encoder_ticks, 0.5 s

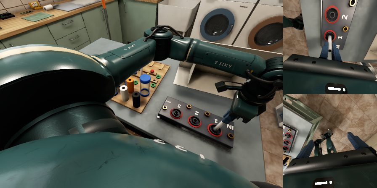R joints 0 122 12 124 -58 81 -123, 327 -336 294, 1 -1 -100, -38 -92 1, 110. L joints 84 17 -87 90 -96 91 -3, 457 21 133, 0 0 -100, 97 24 0, 12. Torso joints 435. Base. Head 50 49. Camera 80 59 519, 42 50 -76, 76 -65 0
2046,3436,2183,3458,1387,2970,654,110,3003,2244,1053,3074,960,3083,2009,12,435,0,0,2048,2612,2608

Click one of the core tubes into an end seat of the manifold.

2041,3438,2185,3455,1388,2968,653,110,2990,2240,1043,3065,948,3071,2005,0,435,0,0,2048,2610,2608
